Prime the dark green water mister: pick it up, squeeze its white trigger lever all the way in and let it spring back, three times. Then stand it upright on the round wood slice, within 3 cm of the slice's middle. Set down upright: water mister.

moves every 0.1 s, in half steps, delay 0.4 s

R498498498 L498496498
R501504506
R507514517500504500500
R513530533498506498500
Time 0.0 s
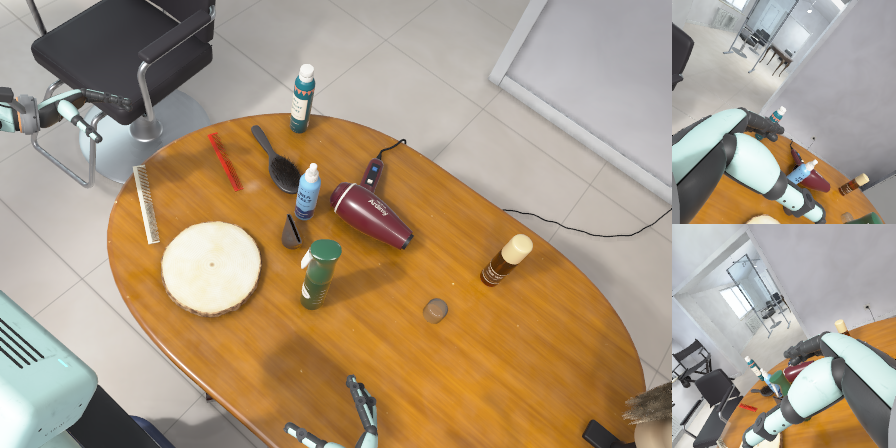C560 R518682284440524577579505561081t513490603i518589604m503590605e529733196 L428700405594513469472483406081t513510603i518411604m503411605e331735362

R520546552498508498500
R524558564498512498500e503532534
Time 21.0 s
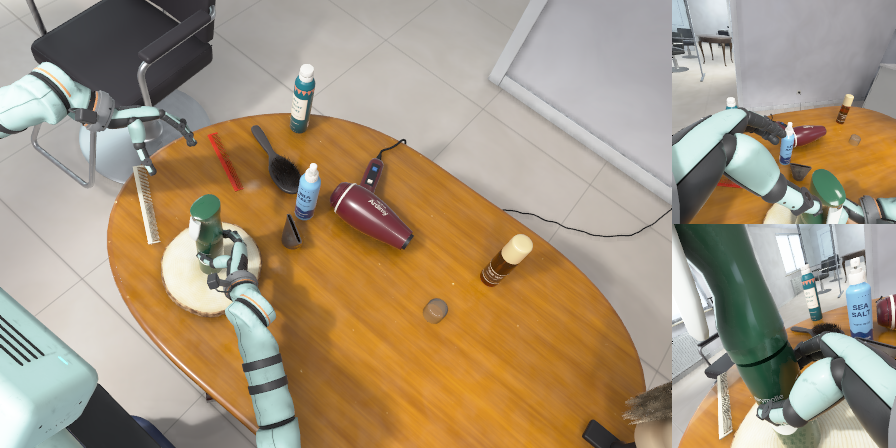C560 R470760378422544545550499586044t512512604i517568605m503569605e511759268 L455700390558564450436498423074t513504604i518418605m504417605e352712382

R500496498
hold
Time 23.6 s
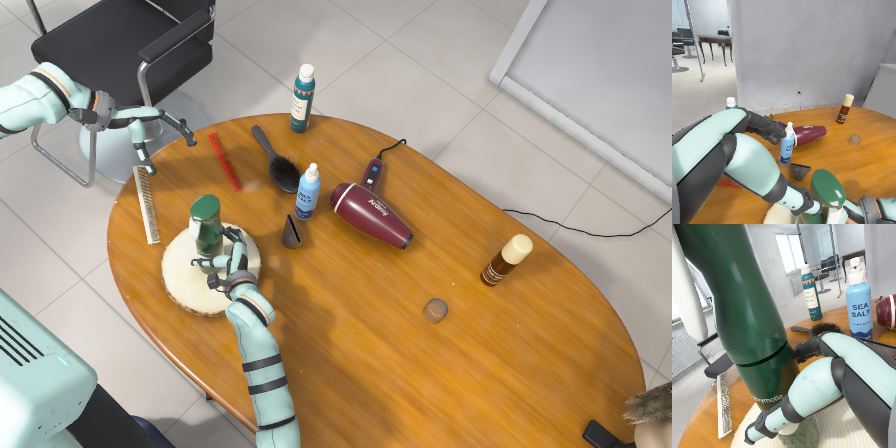C560 R470760378423544545550500586079t512493604i517584606m504586605e511759268 L455700390559564450437498423074t513504604i518418605m504417605e352712382

R560456461
R551456466
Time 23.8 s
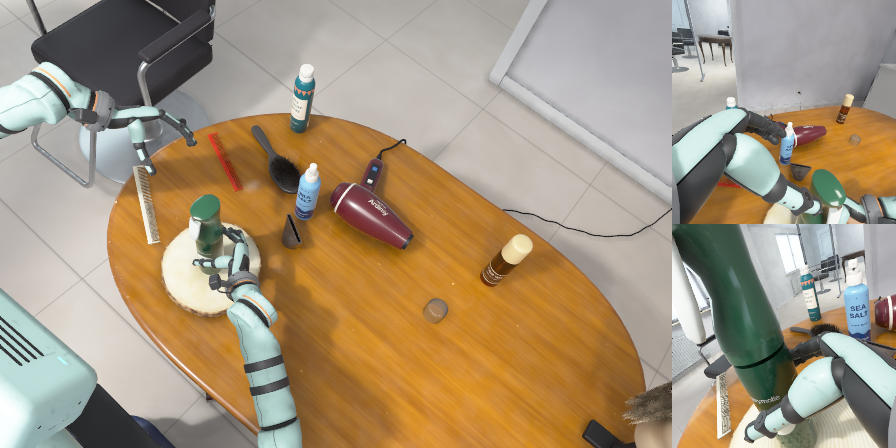C560 R472759377423544545550500586078t513494605i517584606m503585605e512759267 L455700390559564450437498423074t513504604i518418605m504417605e352712382

R542458474
R530466479
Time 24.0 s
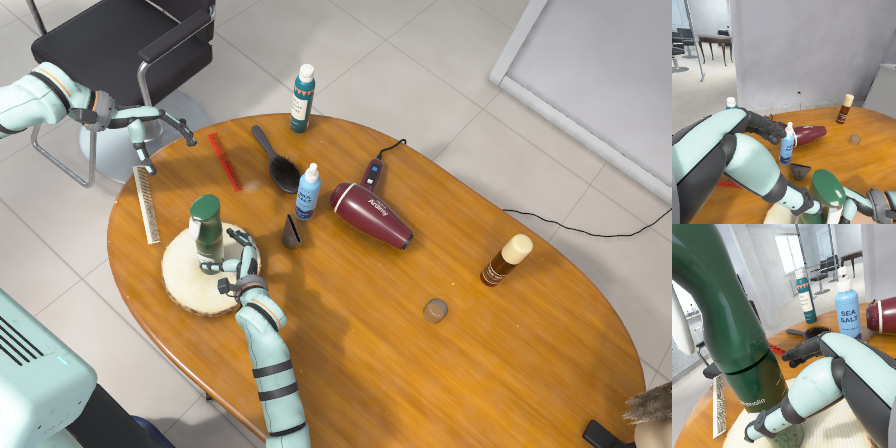C560 R477756374423544545551500586078t513494605i517584606m503585605e516757264 L455700390559564450436498423074t513504604i518418605m504417605e352712382

R519476486
R511484491
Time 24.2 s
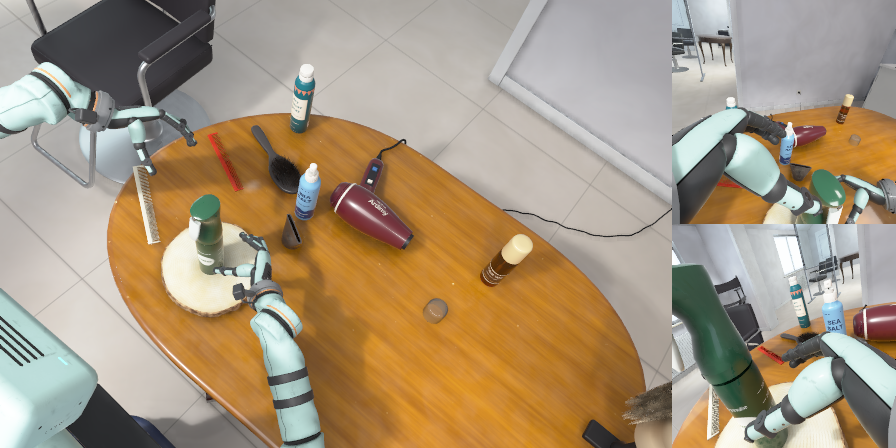C560 R483752370423544546551500586078t513494605i517584606m503585605e522754260 L455700390559564450436498423074t513504604i518418605m504417605e352712382

R505492494
hold
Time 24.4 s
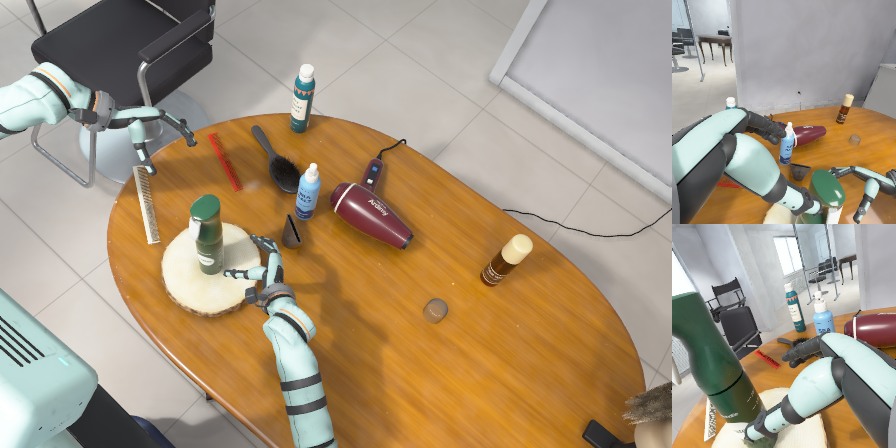C560 R488747367423544546551499586078t513494605i517584606m503585605e526751257 L455700390559564450437498423074t513504604i518418605m504417605e352712382

hold
hold
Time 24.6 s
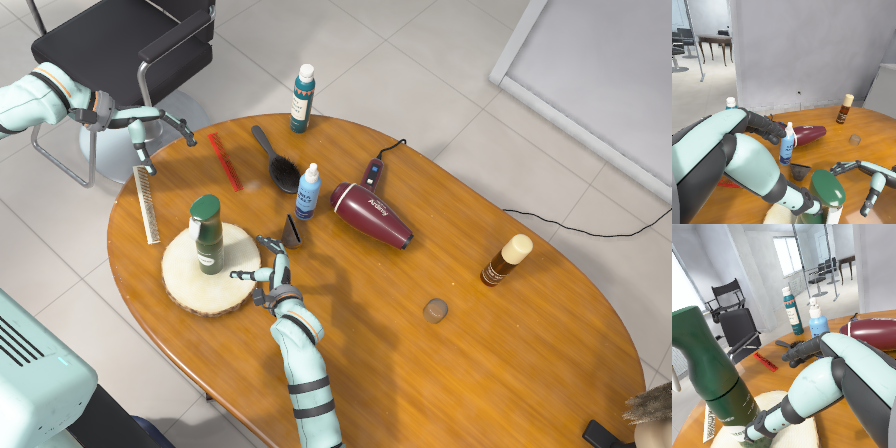C560 R491745365423544545550500586078t513494605i517584606m503585605e528749256 L455700390559564450437498423074t513504604i518418605m504417605e352712382

hold
hold
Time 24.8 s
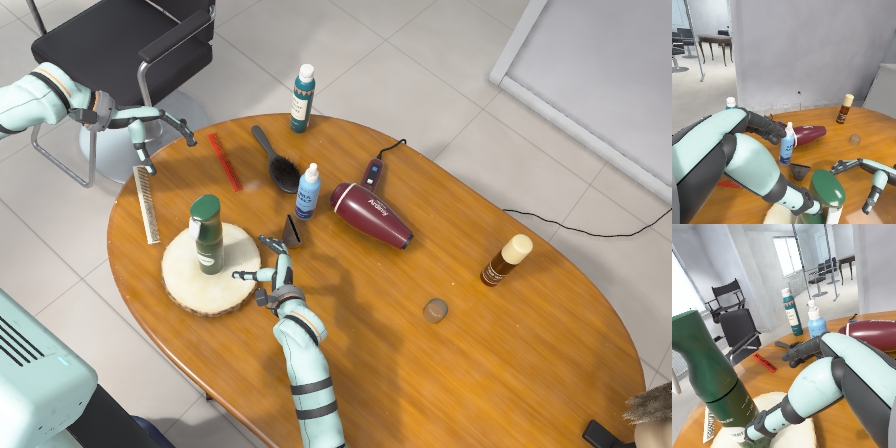C560 R491744365423544545550500586078t513494605i517584606m503585605e528748256 L455700390559564450437498423074t513504604i518418605m504417605e352712382

hold
hold
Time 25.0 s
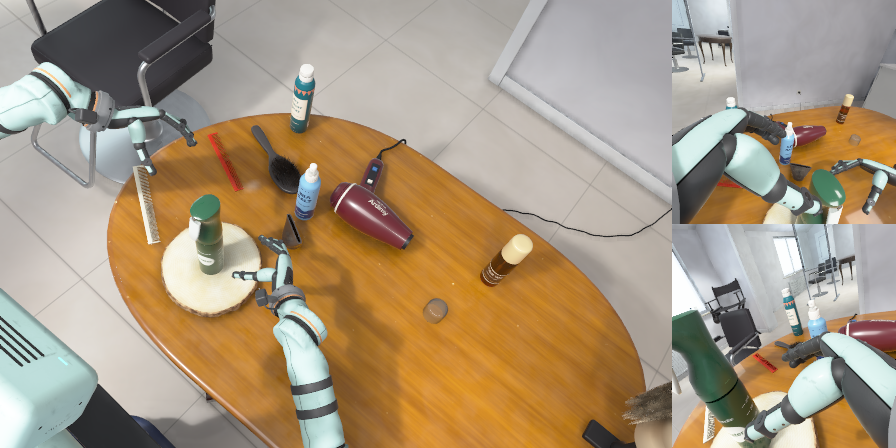C560 R491744365423544545550500586078t513494605i517584606m503585605e528748256 L455700390558564450436498423074t513504604i518418605m504417605e352712382

R498496498
hold
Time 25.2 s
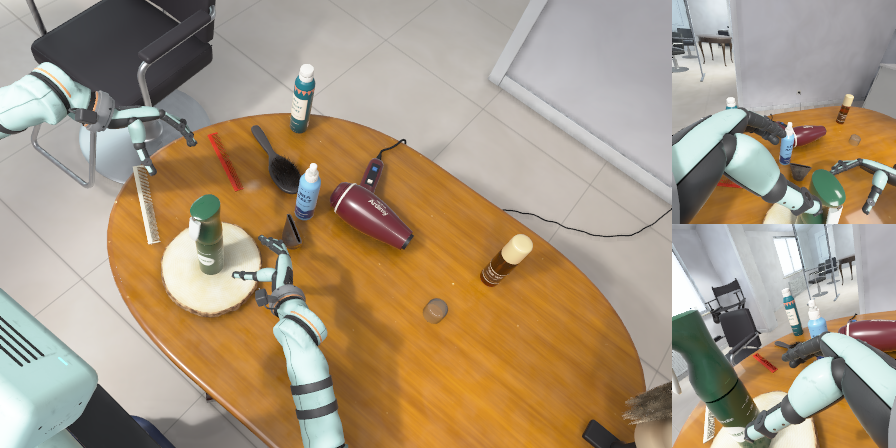C560 R491744365423544545550500586078t513494605i517584606m503585605e528748256 L455700390558564450436498423074t513504604i518418605m504417605e352712382

hold
hold
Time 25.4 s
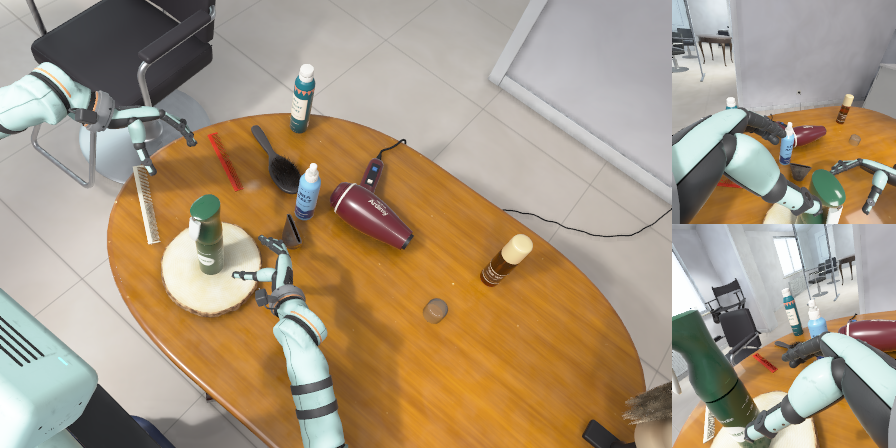C560 R491744365423544545550500586078t513494605i517584606m503585605e528748256 L455700390558564450437498423074t513504604i518418605m504417605e352712382

hold
hold
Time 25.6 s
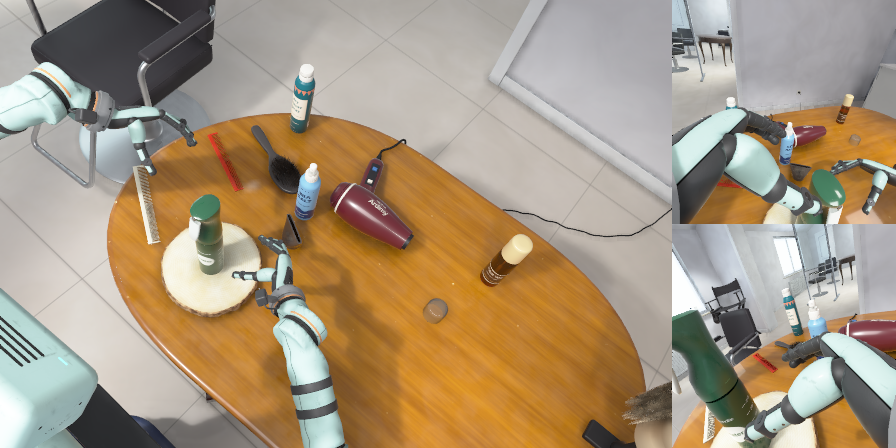C560 R491744365423544545550500586078t513494605i517584606m503585605e528748256 L455700390558564450437498423074t513504604i518418605m504417605e352712382

done
